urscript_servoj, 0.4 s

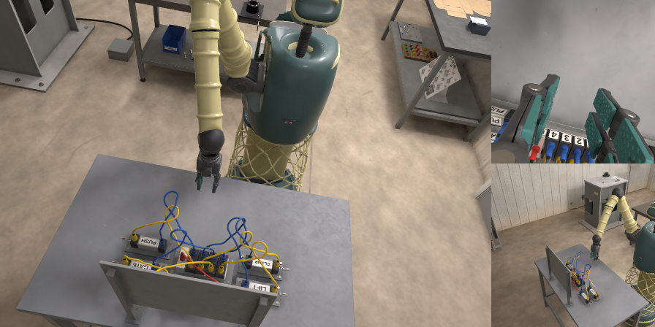R joints 165 17 -2 129 -30 -33 23, 568 -306 206, 9 -1 -100, 8 100 0, 42. Torso joints 640. Base. Camera 1301 -244 1299, -61 5 -79, -6 99 11
servoj([2.8731, 0.2914, -0.0281, 2.2544, -0.5205, -0.5701, 0.3994])
rq_move(158)
set_torso([0.640])
set_base([0.000, 0.000, 0.0000])

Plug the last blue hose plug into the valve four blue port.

servoj([2.8802, 0.3165, -0.0125, 2.2418, -0.4925, -0.6810, 0.3788])
set_base([0.000, 0.000, -0.0001])
